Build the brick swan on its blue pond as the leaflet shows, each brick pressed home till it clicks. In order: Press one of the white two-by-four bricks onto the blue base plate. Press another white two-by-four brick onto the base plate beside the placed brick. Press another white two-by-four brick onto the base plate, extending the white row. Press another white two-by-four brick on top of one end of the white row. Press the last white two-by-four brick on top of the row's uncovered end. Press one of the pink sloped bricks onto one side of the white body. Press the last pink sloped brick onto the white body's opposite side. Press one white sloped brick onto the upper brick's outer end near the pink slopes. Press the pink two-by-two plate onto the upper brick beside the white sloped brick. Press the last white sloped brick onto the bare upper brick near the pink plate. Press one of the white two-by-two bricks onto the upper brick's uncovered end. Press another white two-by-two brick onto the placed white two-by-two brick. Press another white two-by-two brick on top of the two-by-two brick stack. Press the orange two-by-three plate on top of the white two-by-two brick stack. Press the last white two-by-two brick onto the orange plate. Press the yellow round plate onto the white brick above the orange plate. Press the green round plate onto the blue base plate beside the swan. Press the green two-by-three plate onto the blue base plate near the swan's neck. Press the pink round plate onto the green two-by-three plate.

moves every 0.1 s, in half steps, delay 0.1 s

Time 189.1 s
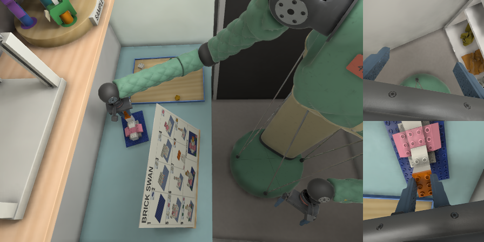C565 R406735368500600500404500473024e516698427 L593768250468586461422500563110e734696267

hold
hold
R503496501
R503482501
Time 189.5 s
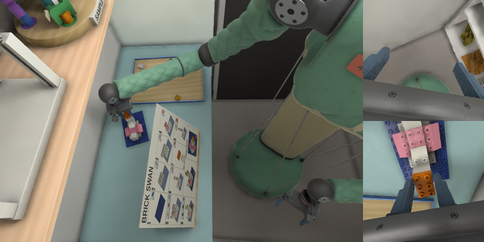C565 R406735368500600500404500473034e515698426 L593768250468586461422500563110e734696267

R504470505
R504472531500506500500
R505486561500514500500
R507500588500518500500e533500528
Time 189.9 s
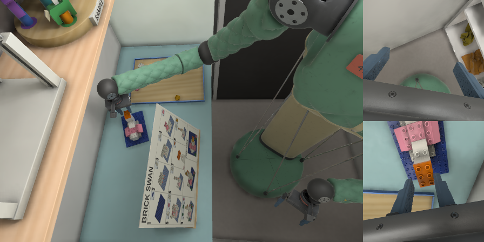C565 R406730372500600500403500475034e515697428 L593768250468586461422500563110e734696267

R509510604500522500507e540500530
R507514609500524500500e540498530
R506516614501524502500e538496530
R507520611501524502500e536496527
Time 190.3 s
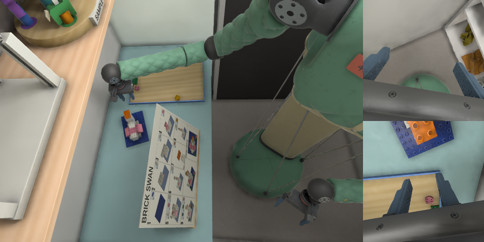C565 R407732394500600499400500491041e523697434 L593768250468586461422500563110e734696267

R509520610502524499500e531496524
R507520611502524499500e527494524
R506522609500522500500e523496521
R507522611501522502500
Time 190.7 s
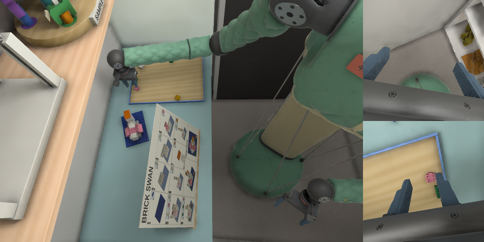C565 R408737417500600500400500509041e530696440 L593768250468586461422500563110e734696267

R508522607503524501500
R508524607502524499500
R506526609500524500500
R506526607501522502500
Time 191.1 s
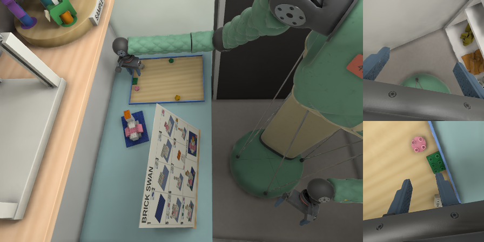C565 R409742440500600500403500526041e534694444 L593768250468586461422500563110e734696267

R507526605503522501500e504494509
R505526590502520499500
R504526571500516500500
R505524550501510502500
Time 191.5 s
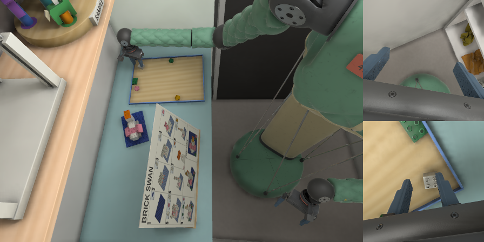C565 R410747461500600500408501540041e534693446 L593768250468586461422500563110e734696267

R503522529503506501500
R502512510
R501504502
R502500499500500500500
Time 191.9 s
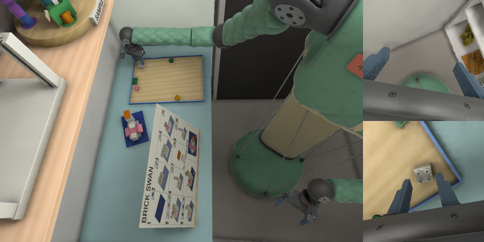C565 R410751466500600501410500544041e534692447 L593768250468586461422500563110e734696267

hold
R502502499
R502512499
R502522499
R502528499
R502528499
